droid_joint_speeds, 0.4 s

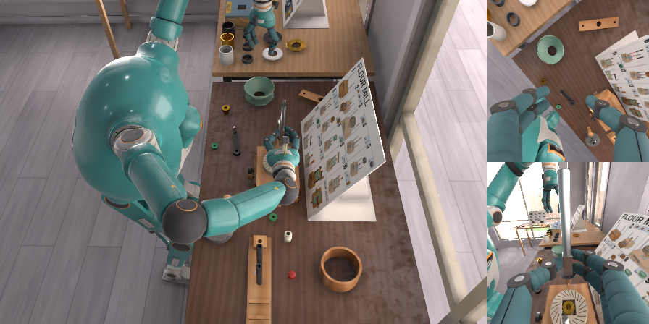R joints 119 86 -113 112 22 47 154, 451 -95 289, -1 99 -16, 100 1 0, 8, tips 0 -13 145, 12 12 147, -12 12 147. L joints 0 140 42 107 -43 86 6, 385 247 344, 0 0 -100, 80 -60 0, 54, tips 0 36 145, 12 -35 146, -12 -35 147. Torso joints 430. Base. Camera 413 -934 1221, -6 62 -79, 100 5 -3

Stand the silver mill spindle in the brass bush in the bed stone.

[-0.51, -0.33, 0.07, -0.09, 0.21, -0.13, -0.61, 1.00, 0.000, 0.000, 0.000, 0.000, 0.000, 0.000, 0.000, 0.000, 0.000, 0.01, -0.01, 0.00, 0.00, 0.00, 0.01, 0.00, 0.57, 0.000, 0.000, 0.000, 0.000, 0.000, 0.000, 0.000, 0.000, 0.000, -0.002, 0.000, 0.000, 0.000]
